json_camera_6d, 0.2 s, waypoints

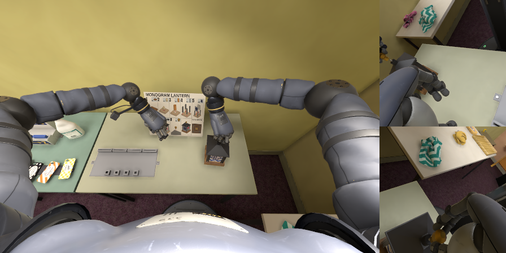R 136 44 615, 0 55 83, 44 75 -50, 15, tips 15 28 125, 24 58 126, 6 60 125, -10 43 56, -22 42 51. L -151 37 670, 1 55 84, -81 -49 33, 39, tips 15 -20 124, 24 -74 126, 6 -74 125, -10 -40 66, -21 -39 59. Base. Camera 756, 0 -55 -84
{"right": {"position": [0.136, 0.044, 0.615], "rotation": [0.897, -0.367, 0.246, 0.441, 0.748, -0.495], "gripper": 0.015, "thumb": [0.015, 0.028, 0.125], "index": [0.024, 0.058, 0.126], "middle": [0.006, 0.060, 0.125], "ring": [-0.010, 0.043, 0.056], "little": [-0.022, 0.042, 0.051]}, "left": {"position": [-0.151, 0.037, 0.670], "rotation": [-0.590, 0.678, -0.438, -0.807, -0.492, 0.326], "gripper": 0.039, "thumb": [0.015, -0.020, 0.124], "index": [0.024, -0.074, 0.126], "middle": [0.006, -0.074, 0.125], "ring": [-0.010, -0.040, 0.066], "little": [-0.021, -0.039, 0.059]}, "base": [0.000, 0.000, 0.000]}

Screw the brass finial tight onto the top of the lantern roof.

{"right": {"position": [0.135, 0.047, 0.616], "rotation": [0.897, -0.387, 0.215, 0.441, 0.746, -0.498], "gripper": 0.000, "thumb": [0.016, 0.041, 0.122], "index": [0.023, 0.051, 0.123], "middle": [0.006, 0.055, 0.123], "ring": [-0.010, 0.043, 0.056], "little": [-0.021, 0.042, 0.051]}, "left": {"position": [-0.151, 0.037, 0.670], "rotation": [-0.590, 0.678, -0.438, -0.807, -0.492, 0.326], "gripper": 0.039, "thumb": [0.015, -0.020, 0.124], "index": [0.024, -0.074, 0.126], "middle": [0.006, -0.074, 0.125], "ring": [-0.010, -0.040, 0.066], "little": [-0.021, -0.039, 0.059]}, "base": [0.000, 0.000, 0.000]}
